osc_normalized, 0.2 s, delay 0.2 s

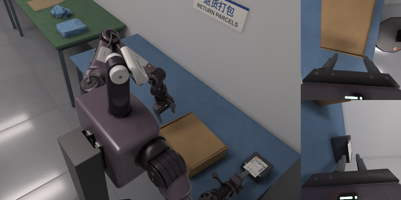R 581 -315 885, 100 -2 -8, 8 -1 100, 31. L 441 153 1011, 24 -14 -96, -97 2 -25, 82. Base. Camera -237 -498 2042, 46 55 -70, 78 -62 4

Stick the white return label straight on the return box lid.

[0.005, -0.003, 0.001, 0.000, 0.000, 0.000, 0.43, 0.000, 0.000, 0.000, 0.000, 0.000, 0.000, -0.48, 0.000, 0.000, 0.000]
